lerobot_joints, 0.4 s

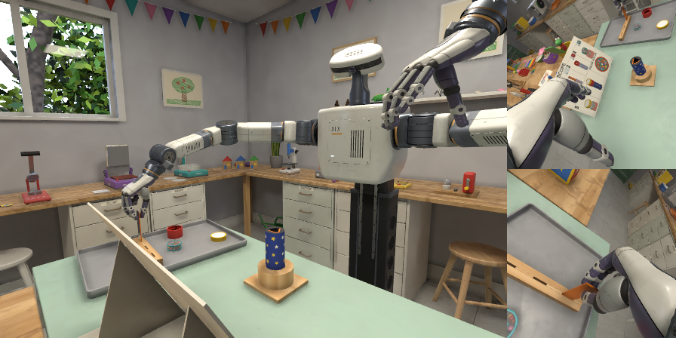R joints 94 51 -111 61 89 -40 20, 715 -448 124, 0 0 -100, 100 -9 0, 5, tips 15 34 125, 24 54 126, 7 54 125, -10 40 66, -21 39 60. L joints 89 66 -50 98 105 -92 -12, 498 322 403, 0 0 -100, -66 75 0, 96, tips 15 12 123, 21 -106 124, 4 -106 125, -13 -107 122, -28 -104 102. Torso joints 666. Base. Camera 1016 450 389, -68 -72 -14, -73 69 -2
{"right_j1.pos": 94.1, "right_j2.pos": 50.8, "right_j3.pos": -111.5, "right_j4.pos": 60.8, "right_j5.pos": 88.9, "right_j6.pos": -39.8, "right_j7.pos": 20.3, "right_grip.pos": 5, "right_thumb_x.pos": 14.8, "right_thumb_y.pos": 34.2, "right_thumb_z.pos": 124.8, "right_index_x.pos": 23.9, "right_index_y.pos": 54.3, "right_index_z.pos": 125.6, "right_middle_x.pos": 6.7, "right_middle_y.pos": 53.8, "right_middle_z.pos": 125.4, "right_ring_x.pos": -9.8, "right_ring_y.pos": 40.4, "right_ring_z.pos": 66.4, "right_little_x.pos": -21.0, "right_little_y.pos": 38.7, "right_little_z.pos": 60.0, "left_j1.pos": 89.1, "left_j2.pos": 66.4, "left_j3.pos": -50.2, "left_j4.pos": 97.8, "left_j5.pos": 104.7, "left_j6.pos": -92.4, "left_j7.pos": -11.9, "left_grip.pos": 100, "left_thumb_x.pos": 15.1, "left_thumb_y.pos": 12.0, "left_thumb_z.pos": 123.1, "left_index_x.pos": 21.1, "left_index_y.pos": -105.7, "left_index_z.pos": 124.2, "left_middle_x.pos": 4.0, "left_middle_y.pos": -106.2, "left_middle_z.pos": 125.3, "left_ring_x.pos": -12.5, "left_ring_y.pos": -106.9, "left_ring_z.pos": 121.5, "left_little_x.pos": -28.1, "left_little_y.pos": -104.4, "left_little_z.pos": 102.2, "t1.pos": 666.0, "forward.pos": 0.0, "left.pos": 0.0, "turn_left.pos": 0.0}

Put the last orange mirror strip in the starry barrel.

{"right_j1.pos": 94.5, "right_j2.pos": 50.9, "right_j3.pos": -111.3, "right_j4.pos": 60.9, "right_j5.pos": 88.9, "right_j6.pos": -40.3, "right_j7.pos": 20.3, "right_grip.pos": 0, "right_thumb_x.pos": 17.0, "right_thumb_y.pos": 50.7, "right_thumb_z.pos": 118.5, "right_index_x.pos": 22.3, "right_index_y.pos": 44.8, "right_index_z.pos": 122.5, "right_middle_x.pos": 5.3, "right_middle_y.pos": 44.5, "right_middle_z.pos": 121.7, "right_ring_x.pos": -9.9, "right_ring_y.pos": 40.4, "right_ring_z.pos": 65.7, "right_little_x.pos": -21.0, "right_little_y.pos": 38.7, "right_little_z.pos": 58.5, "left_j1.pos": 89.1, "left_j2.pos": 66.3, "left_j3.pos": -50.2, "left_j4.pos": 97.8, "left_j5.pos": 104.7, "left_j6.pos": -92.4, "left_j7.pos": -11.9, "left_grip.pos": 100, "left_thumb_x.pos": 15.1, "left_thumb_y.pos": 12.0, "left_thumb_z.pos": 123.1, "left_index_x.pos": 21.1, "left_index_y.pos": -105.7, "left_index_z.pos": 124.2, "left_middle_x.pos": 4.0, "left_middle_y.pos": -106.2, "left_middle_z.pos": 125.3, "left_ring_x.pos": -12.5, "left_ring_y.pos": -106.9, "left_ring_z.pos": 121.5, "left_little_x.pos": -28.1, "left_little_y.pos": -104.4, "left_little_z.pos": 102.2, "t1.pos": 666.0, "forward.pos": 0.0, "left.pos": 0.0, "turn_left.pos": 0.0}
